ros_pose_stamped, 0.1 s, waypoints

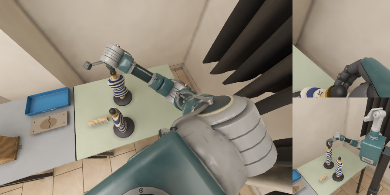R 565 -129 329, 1 1 -100, 98 -18 1, 19, tips 14 30 124, 24 65 125, 6 63 124, -10 40 59, -21 39 53. Base. Head -34 63. Camera 104 -40 853, 37 -25 -89, -57 -82 0
pose: {position: {x: 0.5649, y: -0.1291, z: 0.3291}, orientation: {x: -0.768, y: -0.641, z: -0.009, w: 0.001}}
gripper: {position: 0.0191}
thumb: {thumb_x: 0.0135, thumb_y: 0.0302, thumb_z: 0.1236}
index: {index_x: 0.0242, index_y: 0.0652, index_z: 0.1253}
middle: {middle_x: 0.0058, middle_y: 0.0634, middle_z: 0.1243}
ring: {ring_x: -0.0099, ring_y: 0.0401, ring_z: 0.0586}
little: {little_x: -0.0209, little_y: 0.0393, little_z: 0.0529}
base: {forward: 0.0000, left: 0.0000, turn_left: 0.000}
head: {pan: -0.601, tilt: 1.101}

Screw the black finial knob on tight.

pose: {position: {x: 0.5653, y: -0.1277, z: 0.3294}, orientation: {x: -0.825, y: -0.566, z: -0.007, w: -0.003}}
gripper: {position: 0.0045}
thumb: {thumb_x: 0.0144, thumb_y: 0.0320, thumb_z: 0.1237}
index: {index_x: 0.0237, index_y: 0.0642, index_z: 0.1253}
middle: {middle_x: 0.0060, middle_y: 0.0626, middle_z: 0.1246}
ring: {ring_x: -0.0099, ring_y: 0.0402, ring_z: 0.0591}
little: {little_x: -0.0211, little_y: 0.0395, little_z: 0.0535}
base: {forward: 0.0003, left: -0.0007, turn_left: 0.000}
head: {pan: -0.588, tilt: 1.099}
